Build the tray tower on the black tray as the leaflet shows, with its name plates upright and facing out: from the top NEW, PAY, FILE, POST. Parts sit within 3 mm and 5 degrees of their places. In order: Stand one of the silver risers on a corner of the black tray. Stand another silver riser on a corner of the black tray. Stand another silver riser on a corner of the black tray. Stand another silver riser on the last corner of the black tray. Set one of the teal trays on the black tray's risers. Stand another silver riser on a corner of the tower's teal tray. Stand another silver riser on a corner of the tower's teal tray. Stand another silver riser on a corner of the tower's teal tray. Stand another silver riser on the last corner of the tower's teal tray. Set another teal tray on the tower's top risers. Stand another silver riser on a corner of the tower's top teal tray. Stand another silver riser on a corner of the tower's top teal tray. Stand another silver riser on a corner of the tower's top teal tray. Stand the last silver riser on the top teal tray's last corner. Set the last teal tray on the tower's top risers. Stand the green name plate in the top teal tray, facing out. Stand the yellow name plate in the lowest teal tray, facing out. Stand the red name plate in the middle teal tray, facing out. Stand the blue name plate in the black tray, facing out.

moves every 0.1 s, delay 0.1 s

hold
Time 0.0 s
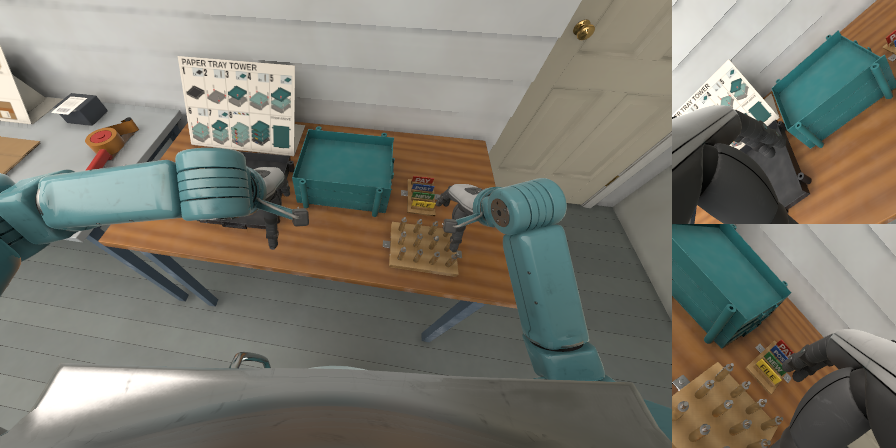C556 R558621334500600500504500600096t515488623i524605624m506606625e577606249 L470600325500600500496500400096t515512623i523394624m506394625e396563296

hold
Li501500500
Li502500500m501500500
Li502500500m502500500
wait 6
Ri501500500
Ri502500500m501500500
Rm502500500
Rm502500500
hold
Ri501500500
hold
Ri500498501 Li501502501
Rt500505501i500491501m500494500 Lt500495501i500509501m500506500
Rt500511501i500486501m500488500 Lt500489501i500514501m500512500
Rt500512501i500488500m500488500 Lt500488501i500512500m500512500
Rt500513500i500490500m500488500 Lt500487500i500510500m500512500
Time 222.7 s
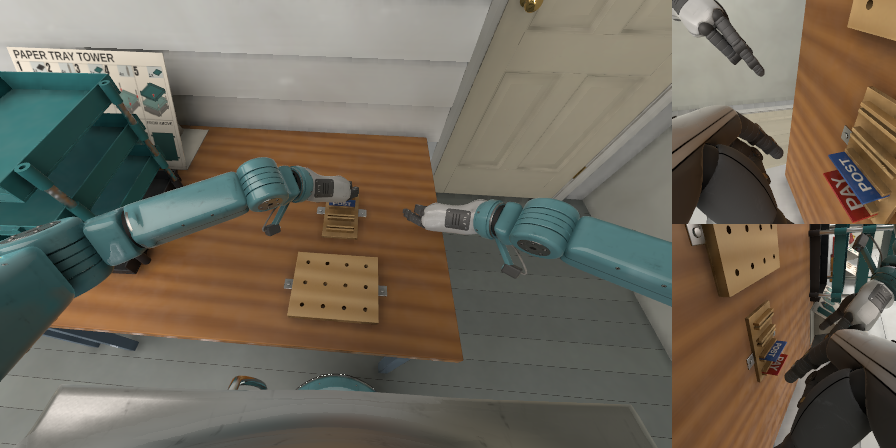C556 R549617339506571571400500508057t515498624i515596625m506544574e621565257 L497618357505571571400501507058t515502624i515404625m506456574e408577292

R500500500 L506537508500501500500
L501532502
L499525499
L499517499
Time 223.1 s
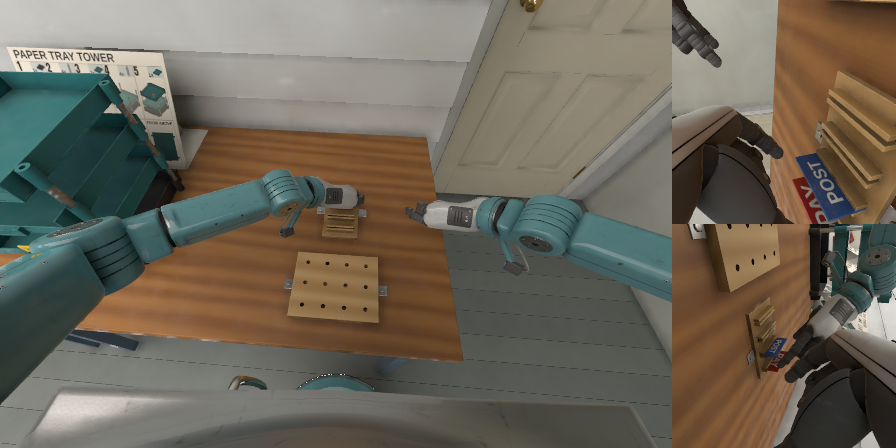C556 R549617339506571571400500508057t515498624i515596625m506544574e621564257 L501632362506571570400500509058t515502624i515404625m506456574e416580293

L500509500
hold
hold
hold
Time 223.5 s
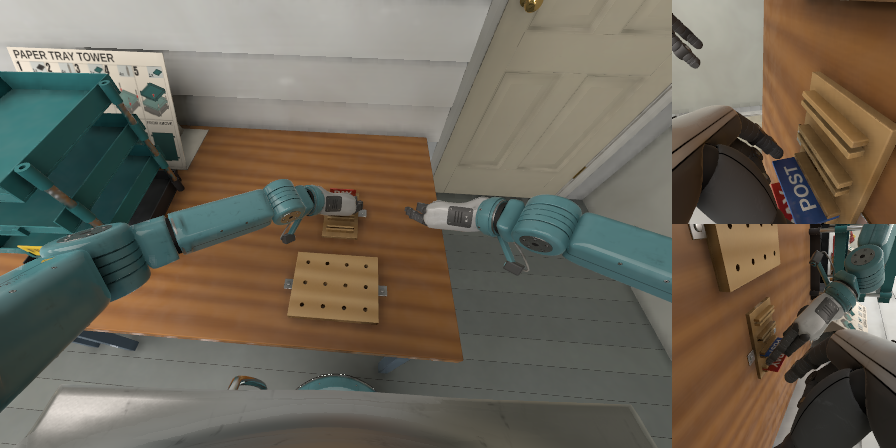C556 R549617339506571571400500508057t515498624i515596625m506544574e621564257 L501637361506571571400500509058t515502624i515404625m506456574e417582292

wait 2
R499501500
L499500500
hold
L500500500
hold
Lt500496500i500504500
Lt500490500i500509500
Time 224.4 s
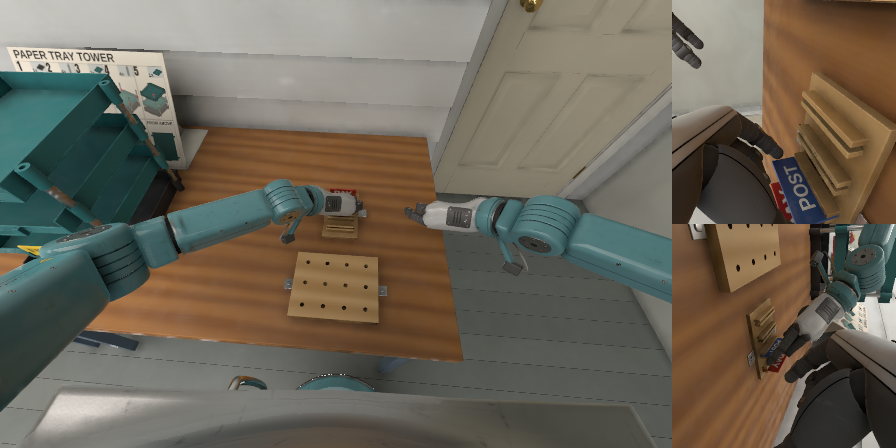C556 R549617339506571571400500508057t515498624i515596625m506544574e621564258 L500637361506571571400500509058t515502624i515404625m506456574e417582292

Lt500497500i500502500
Lt500494501i500505501m500500498
Lt500496500i500505500m500500501
Li500504500m500500501
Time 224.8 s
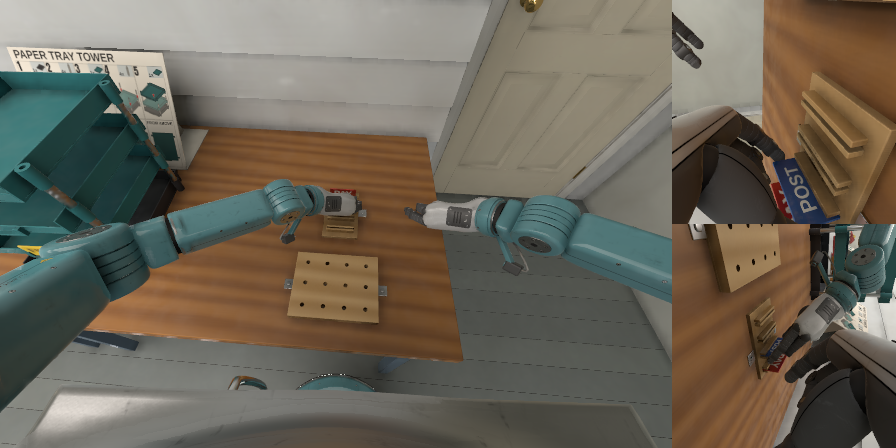C556 R549617339506571571400500508057t515498624i515596625m506544574e621564258 L500637362506571571400500509048t515496624i515409625m506456573e417582292

Lt500501500i500499500
Lt500497500i501501500m500500498
Lt500497500m500500497
Lt500496500i500504500m500500497
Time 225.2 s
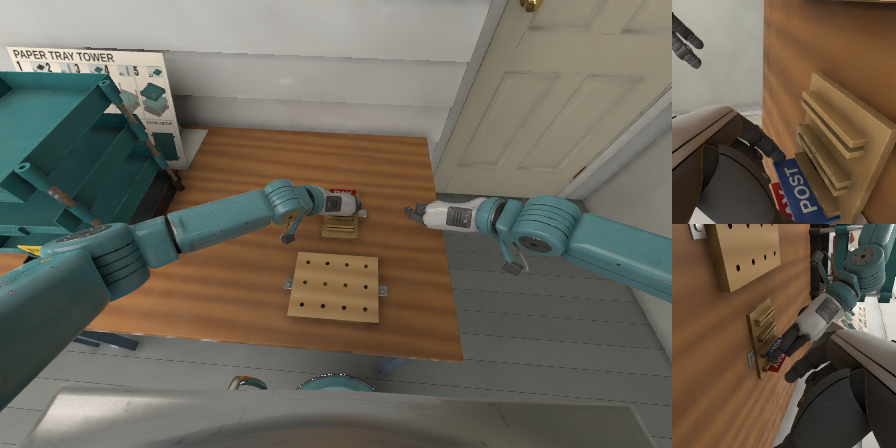C556 R549617339506571571400500508057t515498624i515596625m506544574e621564258 L500637362506571571400500509046t515495624i515411626m506456574e417582292

Lt500496500i500505500m500500497
Lm500500497
hold
L500497500
L500493500
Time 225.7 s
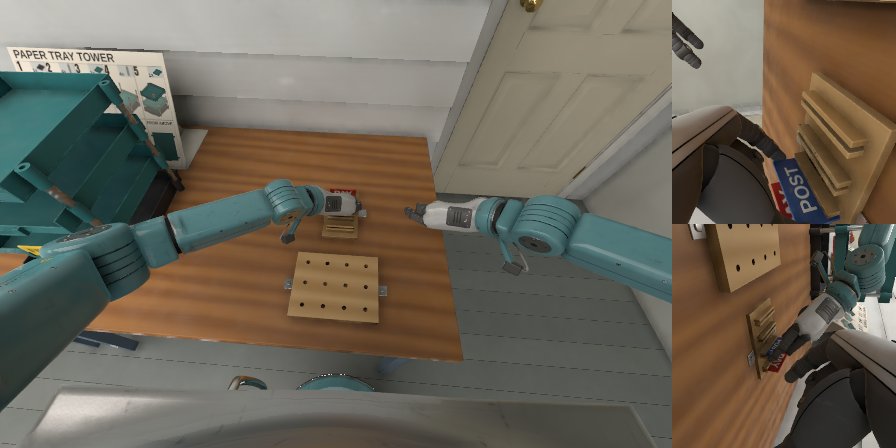C556 R549617339506571571400500508057t515498624i515596625m506544574e621564258 L500637362506571571400500509045t515494624i515412625m506456569e417582292

L500483500
L500474499
L496464495500499500500
R498500501 L489460489
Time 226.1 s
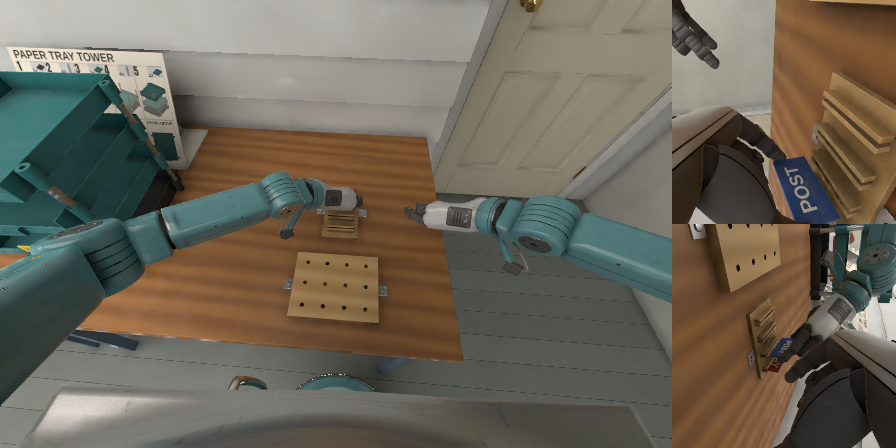C556 R549617339506571571400500508057t515498624i515596625m506544574e621564257 L500630361506571571400500509045t515494624i515412625m506456569e415580293

R490500506 L478473477500497499500
R480500513 L468491467500496498500
R468501520 L462500462500495497500
R461501525 L462502461500495497500
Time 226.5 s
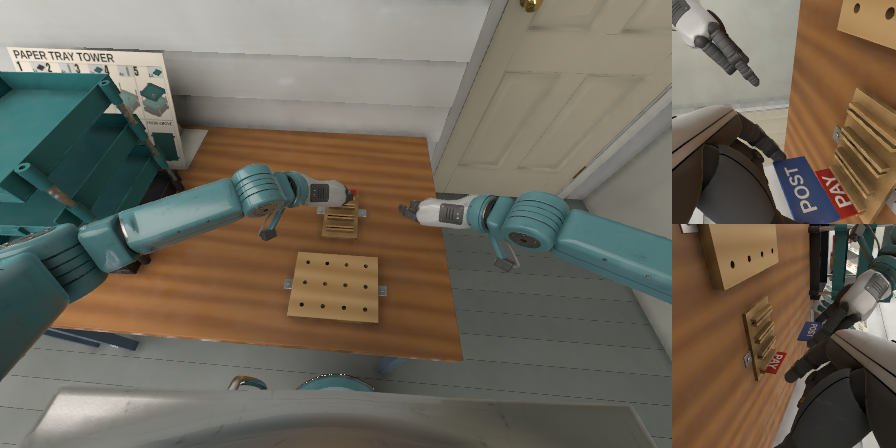C556 R545618342506571570400500508057t515498624i515596625m506544574e618567261 L492619352504570571400502505045t515494624i515412625m506456569e402579287

R458501528 L463502461500495497500
R457501528 L463502461500495497500
R457501527 L462502461500495498500
R457501527 L463502462500496498500
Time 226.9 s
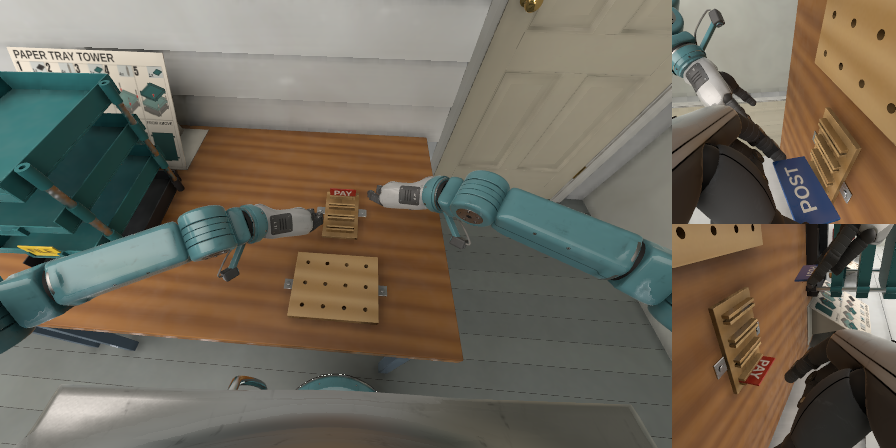C556 R527618354506571570400500508057t515498624i515596625m506544574e603575275 L475619335502570571400506497045t515494624i515412625m506456569e386580270

R458501527 L469501467500496498500
R459503527 L475501473500497498500
R465515522 L481501481500497499500
R474527516 L487501487500498499500
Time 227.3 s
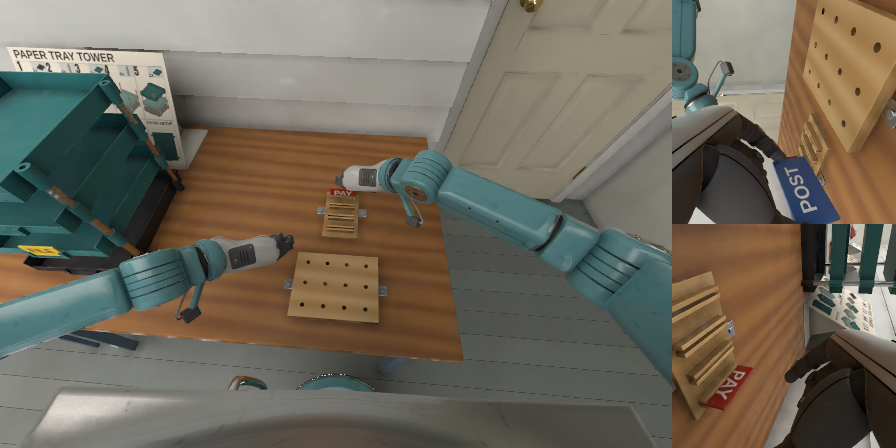C556 R509619366506571570400500508057t515498624i515596625m506544574e585578286 L461619321501570571401509491045t515494624i515412625m506456569e374574253

R487533509 L494500493
R496532503 L498500498
R501526500
R501519499
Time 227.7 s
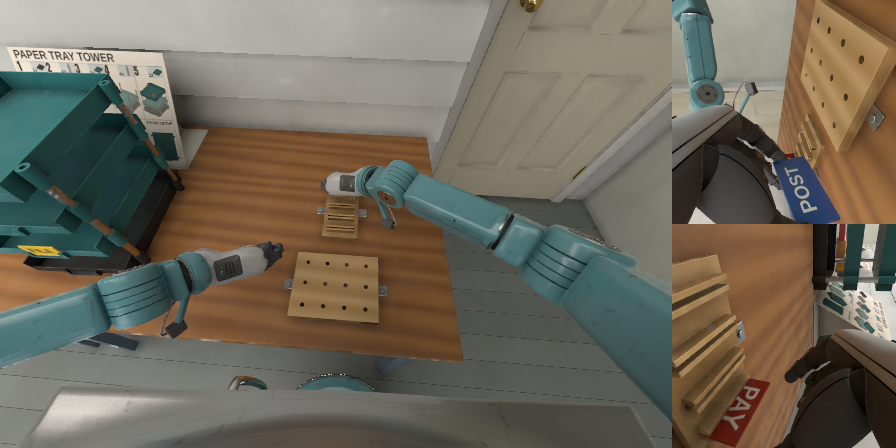C556 R502631370506571570400500508057t515498624i515596625m506544574e574581288 L457619317500570571401510490045t515494624i515412625m506456569e371572249

R500510499
hold
hold
Rt500505500i500496500
Rt500507500i500490500
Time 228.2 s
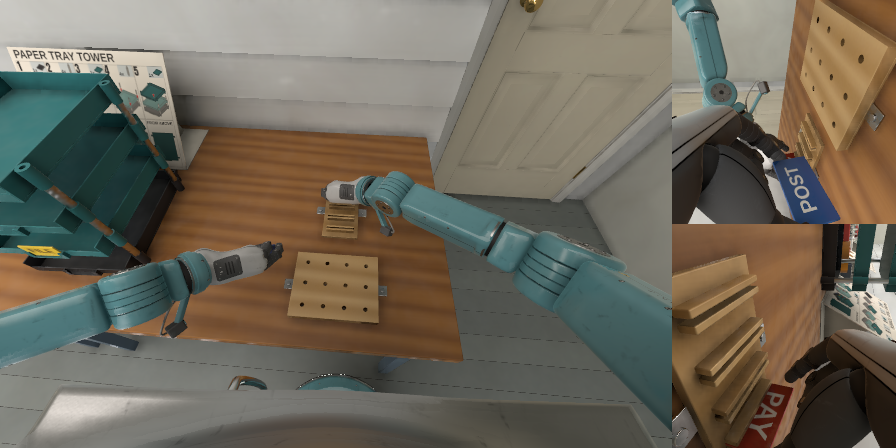C556 R502636370506571571400500508057t515498624i515596625m506544574e572583288 L457620317500570571401510490045t515494624i515412625m506456569e371572249

Rt500507500i500489500
Rt499507500i500494500
Rt499504500
Rt500506501i500496501m500500498
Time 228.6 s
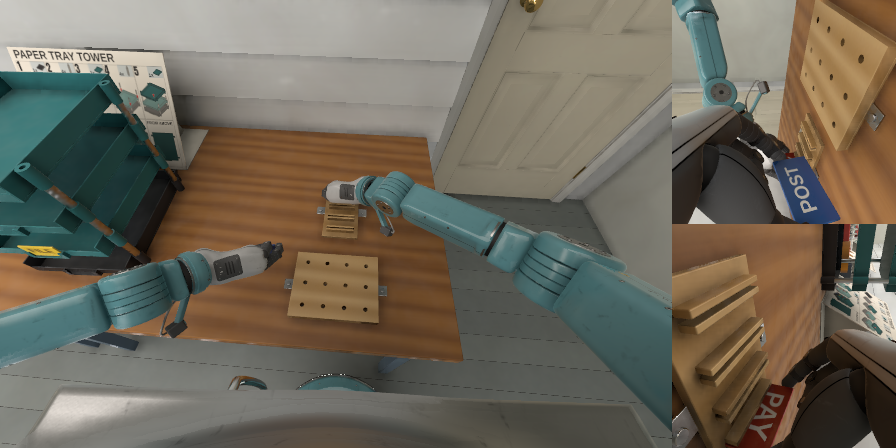C556 R502636370506571571400500508045t515505624i515587625m506544574e572583288 L457620317500570571401510490045t515494624i515412625m506456569e371572249

Rt501505501m500500497
Ri500494500m500500497
Rm500500497
hold
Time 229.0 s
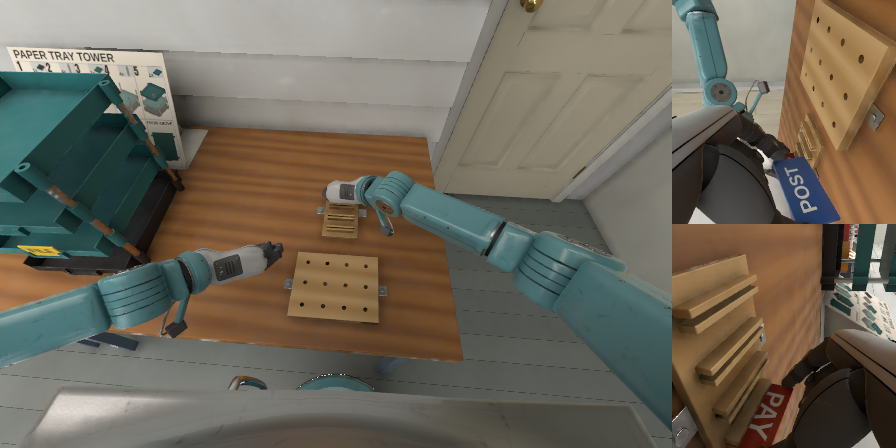C556 R502636370506571571400500508045t515505625i515586626m506544571e572583288 L457620317500570571401510490045t515494624i515412625m506456569e371572249

hold
R500497500
R500493500
R500484501
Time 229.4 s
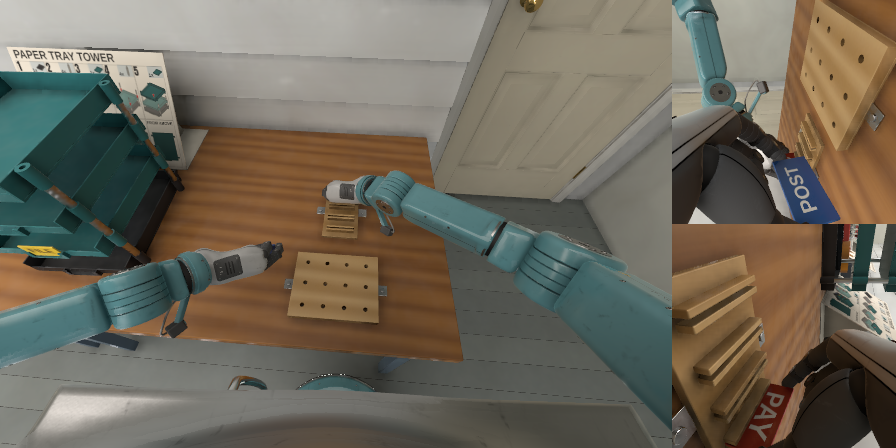C556 R502636370506571570400500508045t516505625i515586625m506544569e573583288 L457620317500570571401510490045t515494624i515412625m506456569e371572249

R500475500
R502464497
R503456492
R506457481500498501500 Lt501495500i500504500
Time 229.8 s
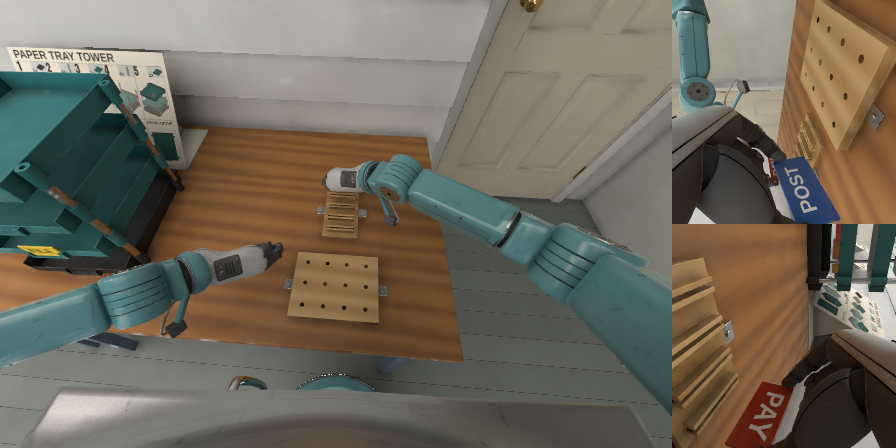C556 R502623369506571571400500508045t516505625i515586625m506544569e576580289 L457620317500570571401510490045t515494624i515412625m506456569e371572249

R509463470500496502500
R511467464500495503500
R511469462499495503500
R511470461499495503500
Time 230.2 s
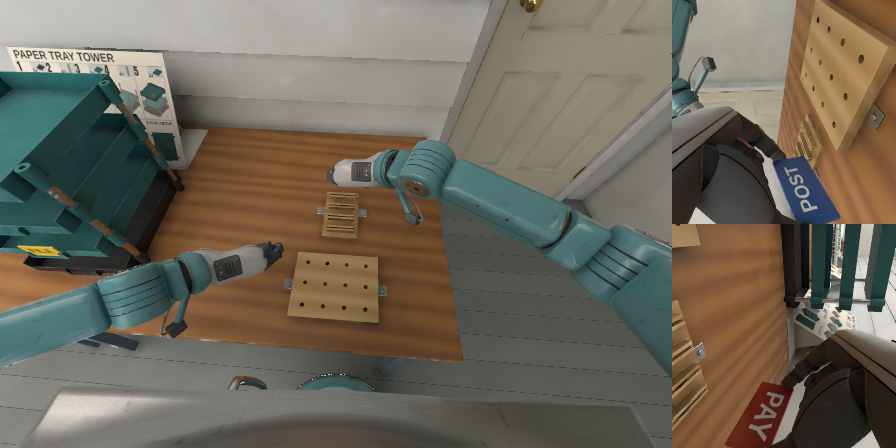C556 R506607356500570571400497503045t516505625i515586625m506544569e589576286 L457620317500570571401510490044t516493624i515412625m506456569e371572249

R511470461500495503500
R511470461500494503500
R510470462499495503500e526483489
R509474467499496502500
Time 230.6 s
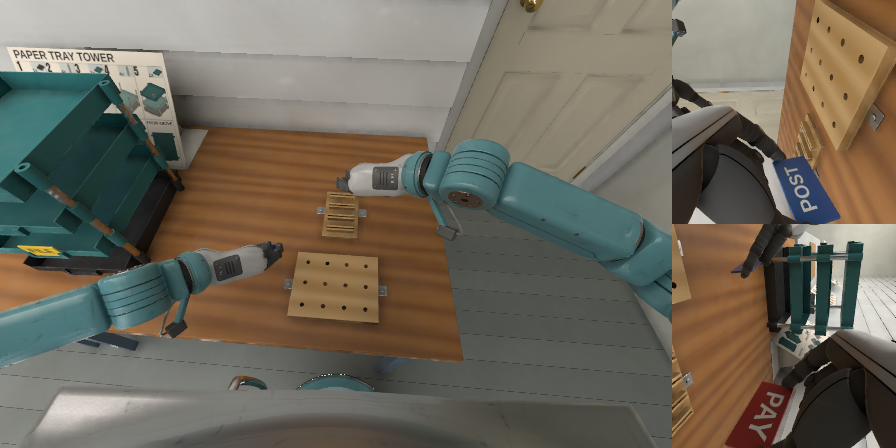C556 R510594339491570571400492495045t516505625i515586625m506544569e601572279 L457620317500570571401510490044t516493624i515412625m506456569e371572249

R507479473499496502500
R505485481
R504489487500498501500
R502494493
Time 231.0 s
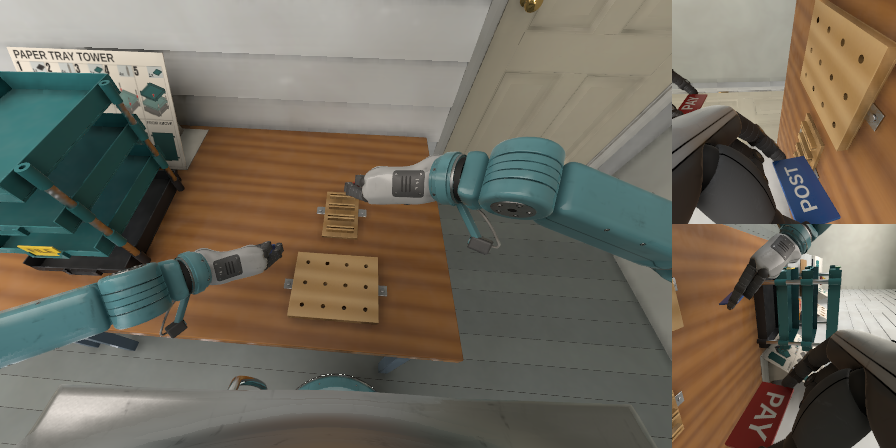C556 R513585329486570570401490491045t516505625i515586625m506544569e609566276 L457619317500570571401510490044t516493624i515412625m506456569e371572249

hold
Rt499505500i501496500m500500499
hold
hold
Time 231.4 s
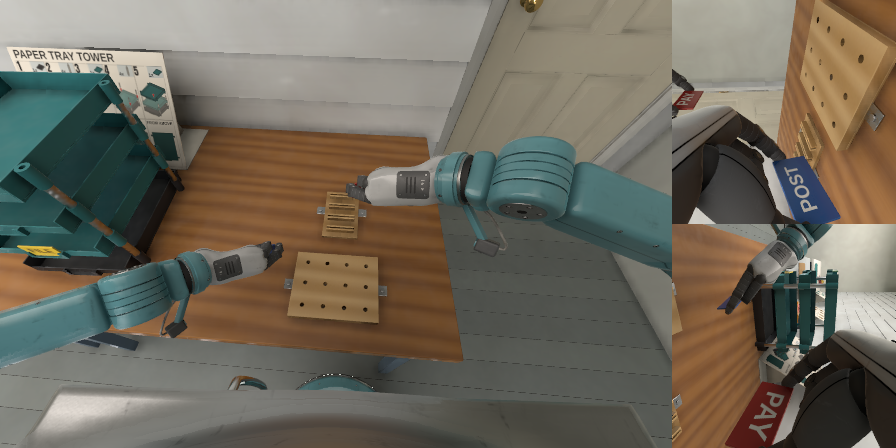C556 R513584327486570570401490490045t515505625i515586625m506544569e610565275 L457620317500570571401510490044t516493624i515412625m506456569e371572249

B499503500
B498509499
B497515498
R498500500 B495521497
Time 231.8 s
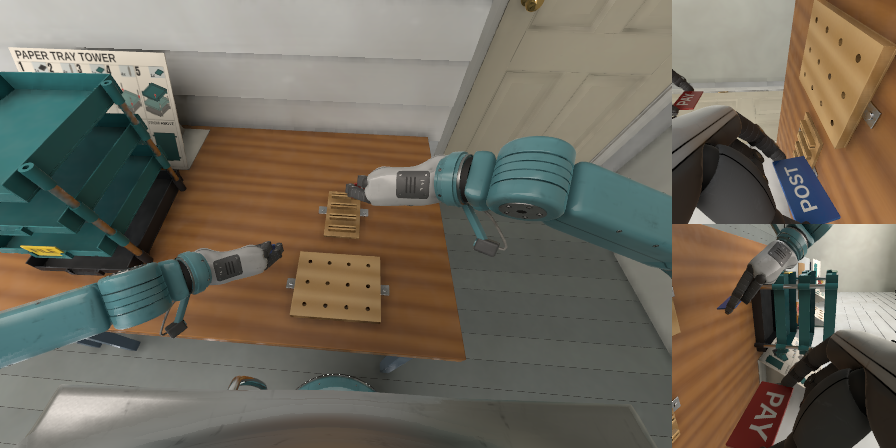C556 R513584328485570570401490490045t515505625i515587625m506544568e610565275 L457619317500570571401510490044t516493624i515412625m506456569e372572249

B494527497
B492533496
B491538495
Lt499496500 B490542495
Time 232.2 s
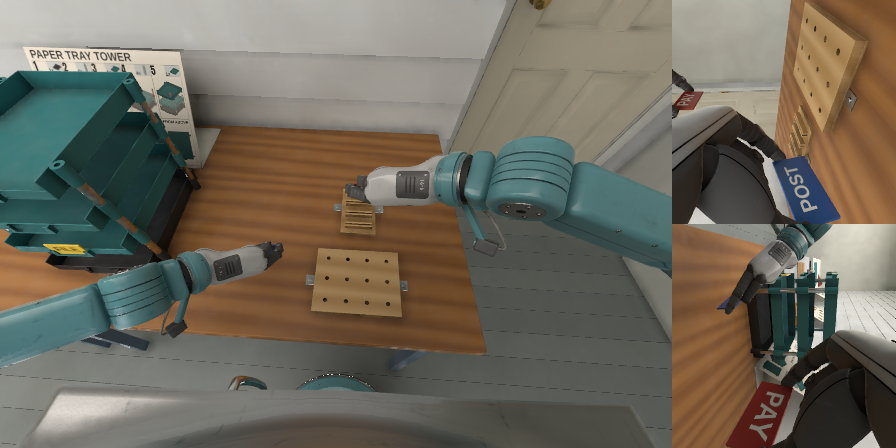C556 R513584328485570570401490490045t515505625i515587625m506544568e612565276 L457619317500570571401510490044t516493624i515412625m506456569e373572249

Rt501505500 B489547494
B489551494
B488555493
B487559493
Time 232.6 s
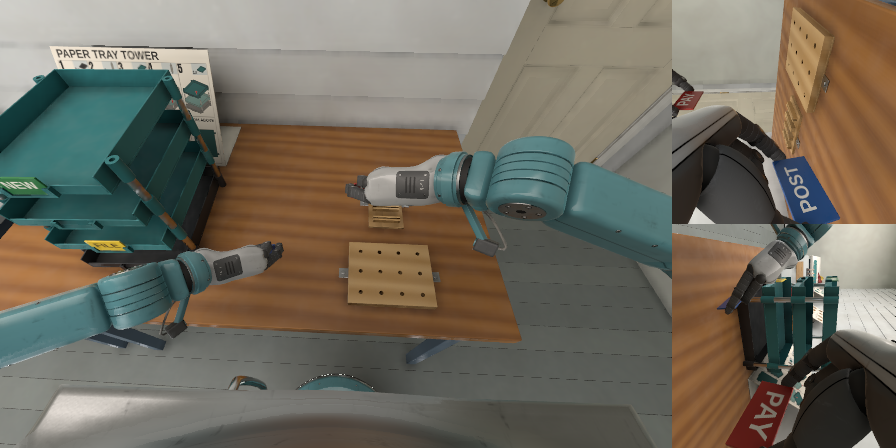C556 R513584328485570570401490490045t515506625i515587625m506544568e613566276 L457619317500570571401510490044t515493624i515412625m506456569e374572249

B486562492
B485564492
B485566492
B484568492
